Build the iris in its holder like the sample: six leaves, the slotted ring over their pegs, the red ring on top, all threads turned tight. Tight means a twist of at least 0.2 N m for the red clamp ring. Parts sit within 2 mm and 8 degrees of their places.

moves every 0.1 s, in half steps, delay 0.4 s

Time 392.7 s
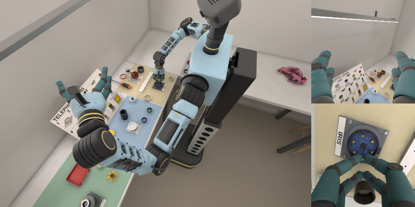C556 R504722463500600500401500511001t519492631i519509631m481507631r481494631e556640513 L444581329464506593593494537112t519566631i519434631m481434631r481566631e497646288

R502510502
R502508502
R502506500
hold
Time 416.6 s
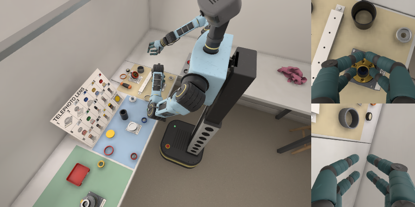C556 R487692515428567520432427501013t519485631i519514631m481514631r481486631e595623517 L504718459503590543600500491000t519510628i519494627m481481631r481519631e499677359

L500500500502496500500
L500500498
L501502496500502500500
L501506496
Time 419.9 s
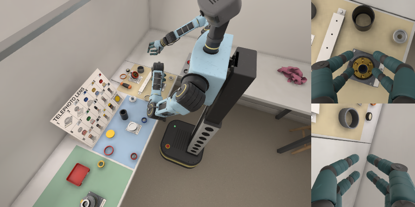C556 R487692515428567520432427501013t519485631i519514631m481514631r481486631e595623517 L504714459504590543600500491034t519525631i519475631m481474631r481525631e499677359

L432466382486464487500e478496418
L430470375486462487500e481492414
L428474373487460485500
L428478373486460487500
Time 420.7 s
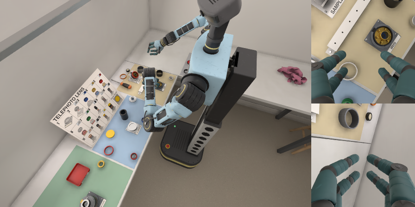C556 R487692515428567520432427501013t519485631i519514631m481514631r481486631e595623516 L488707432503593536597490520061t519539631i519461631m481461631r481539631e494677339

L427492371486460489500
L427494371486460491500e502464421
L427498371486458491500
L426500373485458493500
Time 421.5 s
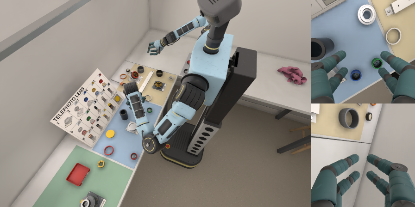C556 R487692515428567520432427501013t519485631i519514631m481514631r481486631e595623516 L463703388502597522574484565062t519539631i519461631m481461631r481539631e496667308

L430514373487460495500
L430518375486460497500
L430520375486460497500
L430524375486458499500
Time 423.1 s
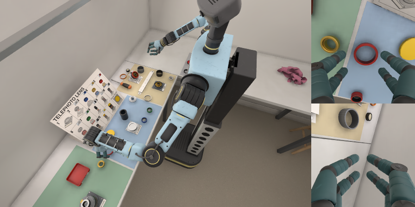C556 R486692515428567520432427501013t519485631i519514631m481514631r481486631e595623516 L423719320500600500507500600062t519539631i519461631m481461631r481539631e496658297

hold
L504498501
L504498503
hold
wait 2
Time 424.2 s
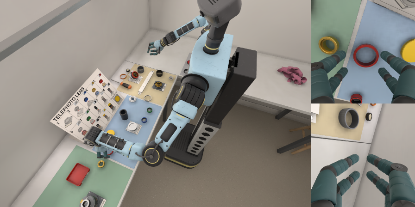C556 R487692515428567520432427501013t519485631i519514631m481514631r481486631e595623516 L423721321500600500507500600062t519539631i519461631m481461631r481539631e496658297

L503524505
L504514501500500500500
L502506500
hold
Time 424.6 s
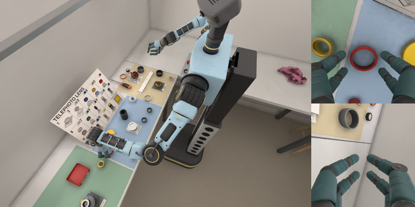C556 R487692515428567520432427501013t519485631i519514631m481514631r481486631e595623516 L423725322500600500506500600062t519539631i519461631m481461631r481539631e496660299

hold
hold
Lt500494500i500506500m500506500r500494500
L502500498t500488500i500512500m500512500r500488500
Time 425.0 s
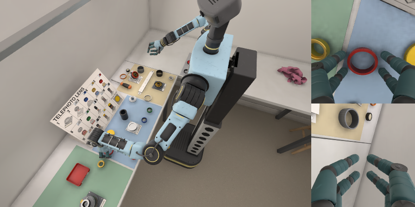C556 R487692515428567520432427501013t519485631i519514631m481514631r481486631e595623516 L423728323500600500507500600062t519539631i519461631m481461631r481539631e496661300

L502502498t500495500i500504500m500504500r500496500
Lt500496500i500507499m500507499r500493499
L502502500t500493499i500512498m500511498r500489498
Lt500490498i500516497m500516497r500485497
L502494500m500514497
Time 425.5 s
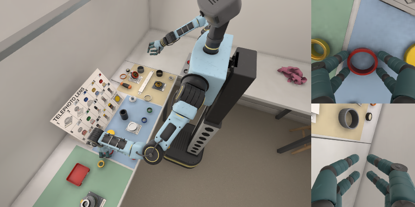C556 R487692515428567520432427501013t519485631i519514631m481514631r481486631e595623516 L423728323500600500506500600048t519532631i519468631m481468631r481532631e496661300

L502482500
L507460507e499484485
L514440519
L532426545500502500500
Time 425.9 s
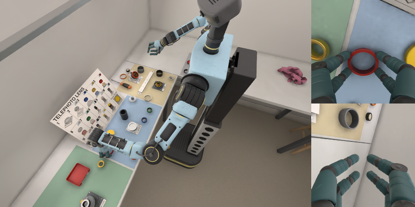C556 R487692515428567520432427501013t519485631i519514631m481514631r481486631e595623517 L423728323500600500506500600044t519530631i519470631m481470631r481530631e496661300

L546420573500504500500
L560422596500506500500
L569428612500508498500
L575436622500508498500
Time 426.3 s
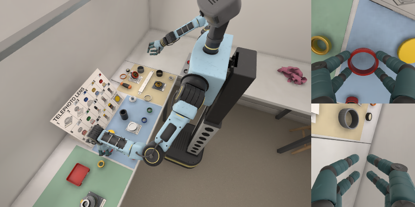C556 R486692515428567520432427501013t519485631i519514631m481514631r481486631e595623517 L425722325499600500507500600044t519530631i519470631m481470631r481530631e496659298

L580442627500508498500
L582450629500510498500e477514534
L581456631502510498500e467508540
L581462631502510498500e458502546
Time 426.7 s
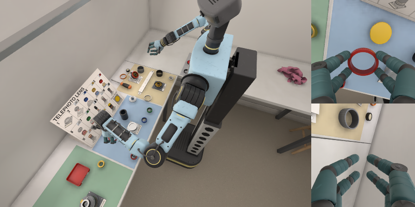C556 R487692515428567520432427501013t519485631i519514631m481514631r481486631e595623517 L434709340499600500510500600044t519530631i519470631m481470631r481530631e497658296

L585468634502508498500e458516565
L584474636500508498500e454516576
L586480638500508500500e456520593
L586486638500510500500e466524605
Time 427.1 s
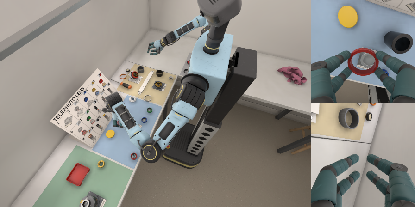C556 R487692515428567520432427501013t519485631i519514631m481514631r481486631e595623517 L447701361499600500515501599044t519530631i519470631m481470631r481530631e494661301

L586492638502510500500e478530618
L586500638502510498500e489532624
L586506638502510498500e496528628
L586514638502510498500e504522627
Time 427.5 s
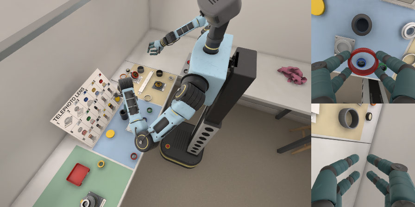C556 R487692515428567520432427501013t519485631i519514631m481514631r481486631e595623517 L461697383499600499520501598044t519530631i519470631m481470631r481530631e487663313

L584518636502508500500e513514627
L585526634502508500500
L583532631502508500500
L582540629502510500500
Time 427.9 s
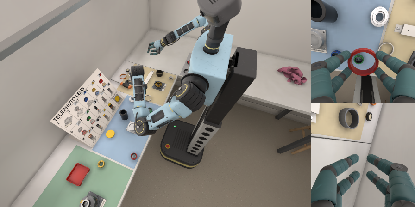C556 R487692515428567520432427501013t519485631i519514631m481514631r481486631e595623517 L474697406500600499525501597044t519530631i519470631m481470631r481530631e484668332

L580546629502510500500
L577556622502508500500e548486606
L573562613504508501500e550482596
L557564589504506501500e544484574
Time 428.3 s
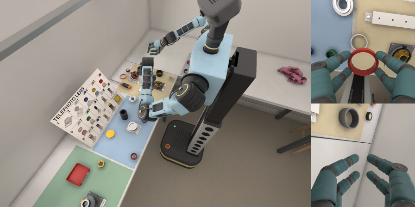C556 R487692515428567520432427501013t519485631i519514631m481514631r481486631e595623516 L488702429500600499530501595044t519530631i519470631m481470631r481530631e487670353

L540558563e532486554
L523546535e518490530
L509530514
L504516503
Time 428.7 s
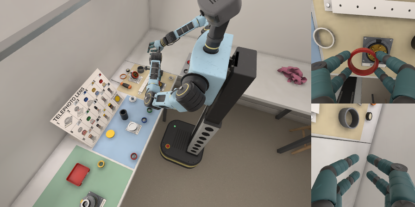C556 R487692515428567520432427501013t519485631i519514631m481514631r481486631e594623517 L501711449500600498534502594044t519530631i519470631m481470631r481530631e495668372

hold
hold
hold
hold
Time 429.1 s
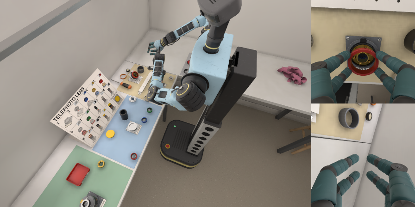C556 R487692515428567520432427501013t519485631i519514631m481514631r481486631e594623517 L505718455500600499536501593044t519530631i519470631m481470631r481530631e499666379

hold
L499500496
L499500494
hold
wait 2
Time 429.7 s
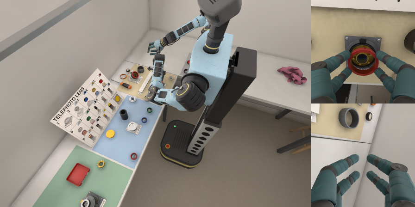C556 R487692515428567520432427501013t519485631i519514631m481514631r481486631e594623517 L505719456500600500535500594044t519530631i519470631m481470631r481530631e499666379

hold
L500500498
L500502498
L498506498
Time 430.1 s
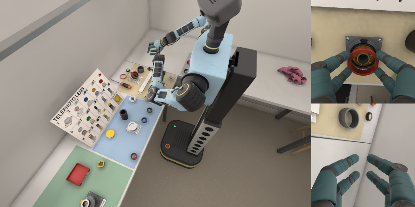C556 R487692515428567520432427501013t519485631i519514631m481514631r481486631e594623517 L504719455500600500535500594044t519530631i519470631m481470631r481530631e499667378

L498510498
L498512498
L500512498
L500510498
L500508498
hold
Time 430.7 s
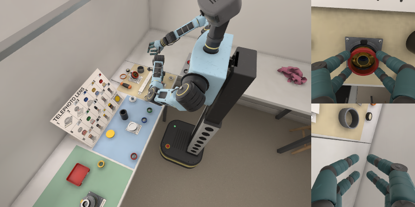C556 R487692515428567520432427501013t519485631i519514631m481514631r481486631e594623517 L504720455500600500535500594044t519530631i519470631m481470631r481530631e499667378

hold
hold
hold
L502498498500518500500
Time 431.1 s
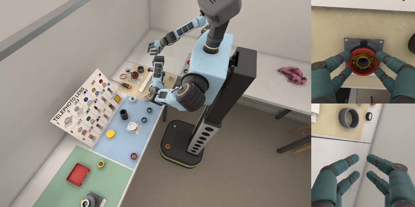C556 R487692515428567520432427501013t519485631i519514631m481514631r481486631e594623517 L504722455500600500535500594044t519530631i519470631m481470631r481530631e500667378

L502498498500540500500
L500498498500574498500
L500498498500604498500
L500498498500624498500e472474507
L500498498500634498500
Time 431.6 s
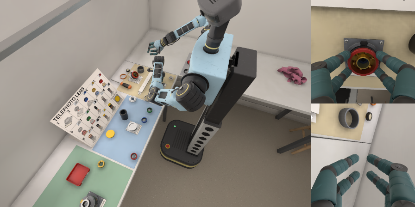C556 R487692515428567520432427501013t519485631i519514631m481514631r481486631e594623517 L504722455500600500537500593044t519530631i519470631m481470631r481530631e500667378

L500498498498636500500
L500498498498638500500
L500498498498638498500
L500498498498638498500e478472508
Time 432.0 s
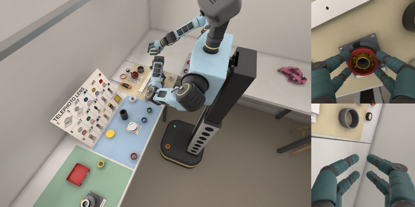C556 R487692515428567520432427501013t519485631i519514631m481514631r481486631e594623517 L504722455500600500578500563044t519530631i519470631m481470631r481530631e497665378

L500498498498638498500
L500498500500638498500
L500498498500640498500
L500498498500640498500
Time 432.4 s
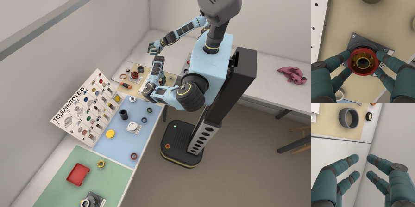C556 R487692515428567520432427501013t519485631i519514631m481514631r481486631e594623517 L504722455500600499598500481044t519530631i519470631m481470631r481530631e492659380

L500498498498638500500e488472510
L500498500498638500500
L500498500498638500500
L500498500498638498500
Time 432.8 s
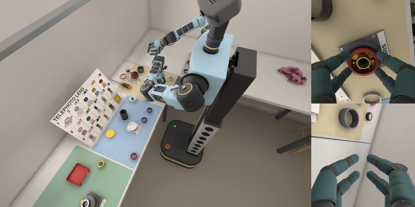C556 R487692515428567520432427501013t519485631i519514631m481514631r481486631e595623517 L504722455500600500555500417044t519530631i519470631m481470631r481530631e489656380

L500498498498638498500
L500498500500638498500
L500498498500640500500e490476508
L500498500500640500500
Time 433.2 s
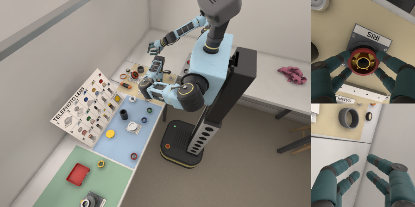C556 R487692515428567520432427501013t519485631i519514631m481514631r481486631e594623517 L504722455499600500490500401044t519530631i519470631m481470631r481530631e488652381

L500498500500640500500
L500498500498638500500
L500498500500638500500
L500498500500638500500
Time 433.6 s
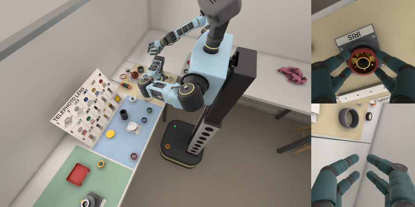C556 R487692515428567520432427501013t519485631i519514631m481514631r481486631e594623517 L504722455500600500422500437044t519530631i519470631m481470631r481530631e486650382

L500498500500638500500e496480507
L500498500500638500500
L500498500500638500500
L500498500500632500500
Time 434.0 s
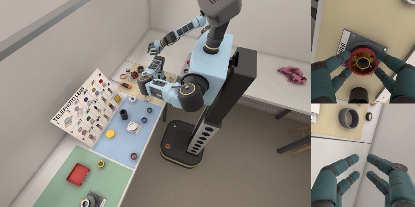C556 R487692515428567520432427501013t519485631i519514631m481514631r481486631e594623517 L504723455500600500401500511044t519530631i519470631m481470631r481530631e485647383

L500498500500608500500
L500496500500578500500i501515497m501514497r501487497
L500496500500546500500i501515497m501514497r501487497
Li501515497m501514497r501487497
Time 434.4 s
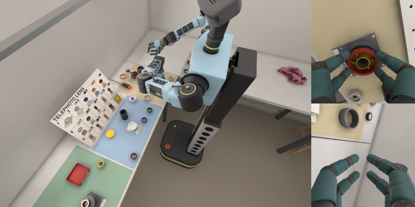C556 R487692515428567520432427501013t519485631i519514631m481514631r481486631e594623517 L504723455500600500445500584044t519530631i519469631m481470631r481530631e485644384

L500498500502508500500i501515497m501514497r501487497
Li501515497m501514497r501487497
Li501515497m501514497r501487497
Li501515497m501514497r501487497
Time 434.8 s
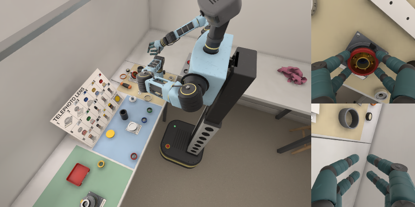C556 R487692515428567520432427501013t519485631i519514631m481514631r481486631e595623517 L504723455500600500484500599044t519530631i519469631m481470631r481530631e485643385

Lt500496500i501507499m501507499r501493499
Lt500501500i500501500m500501500r500501500
Lt500502500i500498500m500498500r500502500
Lt500504500i500496500m500496500r500504500
